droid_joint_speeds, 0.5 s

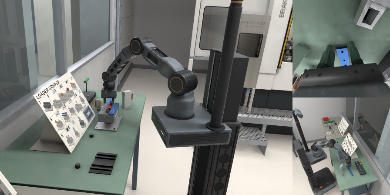R joints 52 57 81 0 42 -133, 386 -423 880, 0 0 -100, 99 -15 0, 40. Torso joints 591. Base. Camera 512 1152 1516, -22 -91 -34, -98 21 6

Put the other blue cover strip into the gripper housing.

[0.00, 0.02, -0.01, 0.02, -0.02, -0.01, 0.58, 0.000, 0.000, 0.000, 0.000]
